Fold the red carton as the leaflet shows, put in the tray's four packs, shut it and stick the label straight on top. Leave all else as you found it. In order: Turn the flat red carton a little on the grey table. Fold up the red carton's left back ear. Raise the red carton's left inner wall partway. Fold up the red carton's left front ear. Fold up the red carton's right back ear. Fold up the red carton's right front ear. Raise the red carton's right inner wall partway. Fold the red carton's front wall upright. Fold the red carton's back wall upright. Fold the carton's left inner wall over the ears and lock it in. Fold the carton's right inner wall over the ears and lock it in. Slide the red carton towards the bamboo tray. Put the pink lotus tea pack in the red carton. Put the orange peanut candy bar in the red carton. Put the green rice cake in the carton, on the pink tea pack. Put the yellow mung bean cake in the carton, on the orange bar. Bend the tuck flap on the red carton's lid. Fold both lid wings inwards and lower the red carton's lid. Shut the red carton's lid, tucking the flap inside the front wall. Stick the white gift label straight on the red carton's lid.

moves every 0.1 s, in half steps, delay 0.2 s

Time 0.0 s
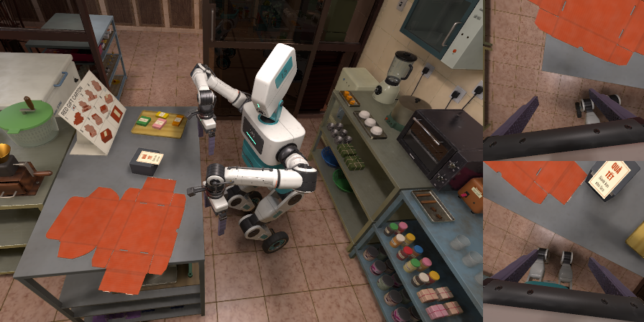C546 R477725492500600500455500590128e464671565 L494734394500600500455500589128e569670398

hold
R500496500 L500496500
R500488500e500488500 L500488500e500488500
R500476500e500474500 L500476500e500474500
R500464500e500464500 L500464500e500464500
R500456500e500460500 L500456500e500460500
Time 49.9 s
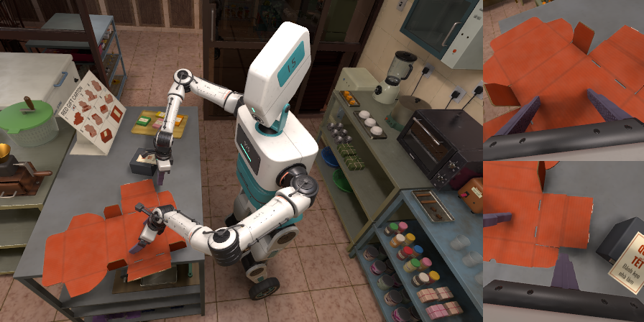C546 R426764453483598493464500593000e447663524 L417766387449585509518500598119e505678338

R500524487e492508480
R504508482e494498481
R504494482e497492486
R504484482
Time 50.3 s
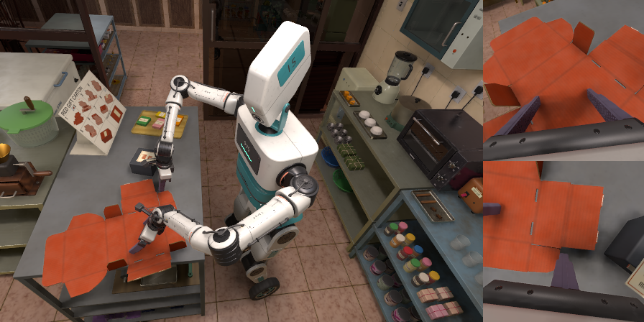C546 R427768451483598495463499593000e446665520 L417766387449585509518500598119e505678338

R506472479
R506466477
R505464474
R508462467
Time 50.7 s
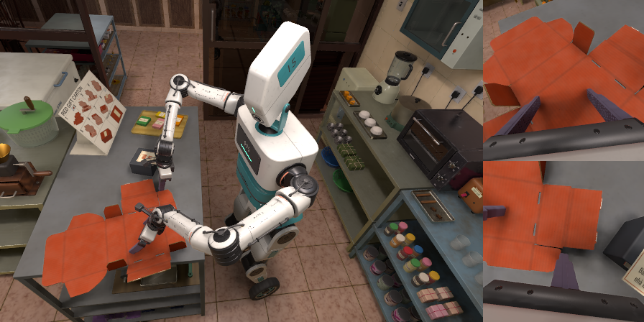C546 R427763450483598496463498593000e446662519 L417766387449585509518500598119e505678338

R514458454
R520460439494500498500
R524474428e491486454
R524492428494500498500e491490443
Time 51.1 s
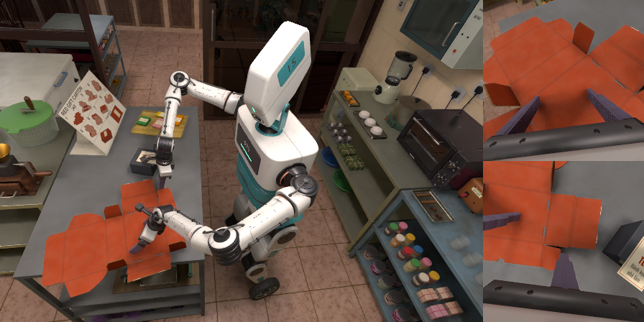C546 R431752441483598495463499593000e445658515 L417766387449585510518500598119e505678338

R523506432487500495500
R521520435478500490500
R519536443474500489500
R516548450476500491500
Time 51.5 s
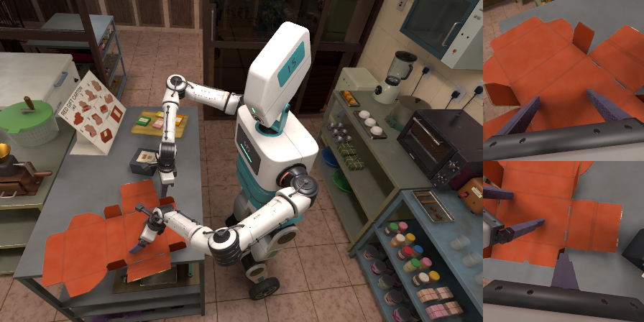C546 R436754428487598486464508593000e443659507 L417766387449585509518500598119e505678338

R511556464481500493500
R507556475488500493500
R502544488e498524493
R499520496498500499500e499508496
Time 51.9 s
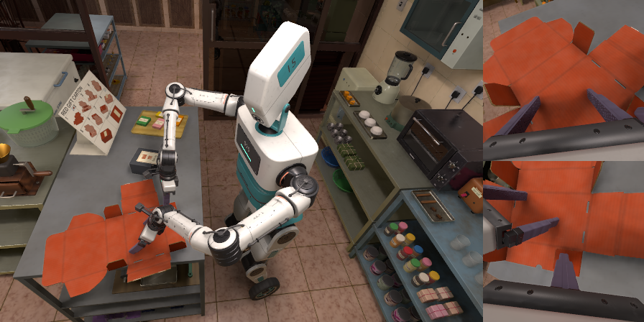C546 R439764420492596473465523591000e443669507 L417766387449585509518500598119e505678338

R495478502e502484507
R493438508e505460521
R491410512
R494412511
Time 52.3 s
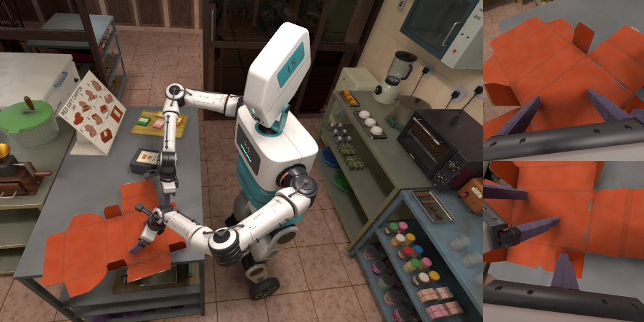C546 R439759420492596472465524590000e443665508 L417766387449585509518500598119e505678338

R495448507
R496484501
R496502499
hold
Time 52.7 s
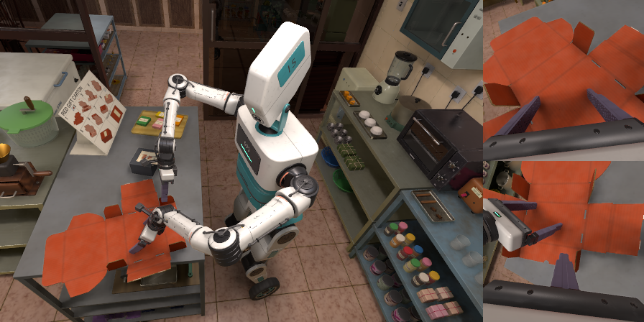C546 R439747422492596472465524591000e444660513 L417766387449585509518500598119e505678338

hold
hold
R494504498
R492506497
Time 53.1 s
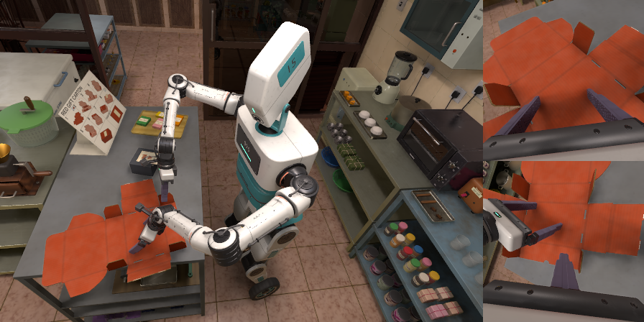C546 R438747422492596472465524591000e444660512 L417766387449585509518500598119e505678338

hold
hold
R466500528501500503500
R435498557502500505500
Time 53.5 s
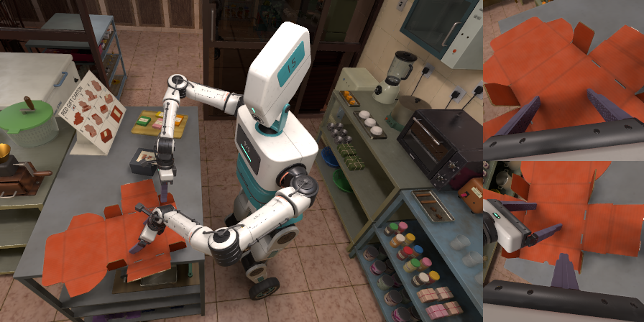C546 R438747422492596472465524590000e444660512 L417766387449585509518500598119e505678338

R415504578504500506500e516498555
R408514584506502506500
R406520585506502506500
R405522587508502507500
